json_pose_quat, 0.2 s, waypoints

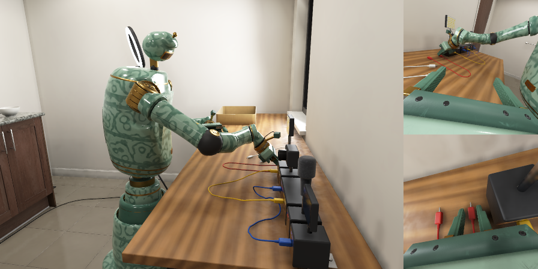R 662 -155 27, 69 -13 -72, -18 -98 0, 27. L 381 154 116, 22 -97 -7, -97 -22 0, 110. Base. Camera 329 -1301 468, -2 97 -24, 100 1 -3
{"right": {"position": [0.662, -0.155, 0.027], "rotation": [0.036, 0.923, -0.082, 0.375], "gripper": 0.027}, "left": {"position": [0.381, 0.154, 0.116], "rotation": [0.424, 0.573, -0.457, 0.532], "gripper": 0.110}, "base": [0.000, 0.000, 0.000]}

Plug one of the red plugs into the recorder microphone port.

{"right": {"position": [0.666, -0.155, 0.014], "rotation": [0.036, 0.922, -0.084, 0.376]}, "left": {"position": [0.380, 0.155, 0.116], "rotation": [0.422, 0.573, -0.455, 0.536]}}
